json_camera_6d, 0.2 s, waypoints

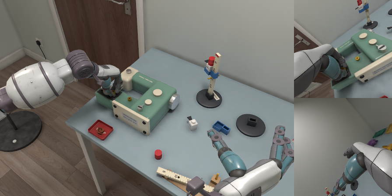R 221 83 578, 12 -61 78, 98 -4 -18, 119, tips 21 -14 152, 30 130 154, 6 130 155. L -154 -33 1165, 2 67 74, -60 60 -53, 8, tips 22 -45 153, 33 -72 154, 9 -73 155. Base. Camera 931, -2 -69 -72
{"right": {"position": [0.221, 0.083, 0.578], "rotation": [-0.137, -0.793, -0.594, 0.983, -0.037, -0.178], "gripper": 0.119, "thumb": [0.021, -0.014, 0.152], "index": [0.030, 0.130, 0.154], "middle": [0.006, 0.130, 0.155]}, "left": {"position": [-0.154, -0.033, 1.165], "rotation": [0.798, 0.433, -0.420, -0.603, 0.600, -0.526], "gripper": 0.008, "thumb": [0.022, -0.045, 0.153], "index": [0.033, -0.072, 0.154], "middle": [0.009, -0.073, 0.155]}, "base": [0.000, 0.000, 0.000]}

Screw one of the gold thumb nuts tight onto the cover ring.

{"right": {"position": [0.221, 0.083, 0.578], "rotation": [-0.137, -0.793, -0.594, 0.983, -0.037, -0.178], "gripper": 0.119, "thumb": [0.021, -0.014, 0.152], "index": [0.030, 0.130, 0.154], "middle": [0.006, 0.130, 0.155]}, "left": {"position": [-0.154, -0.031, 1.168], "rotation": [0.798, 0.433, -0.420, -0.603, 0.600, -0.526], "gripper": 0.000, "thumb": [0.022, -0.053, 0.151], "index": [0.033, -0.068, 0.153], "middle": [0.009, -0.069, 0.153]}, "base": [0.000, 0.000, 0.000]}
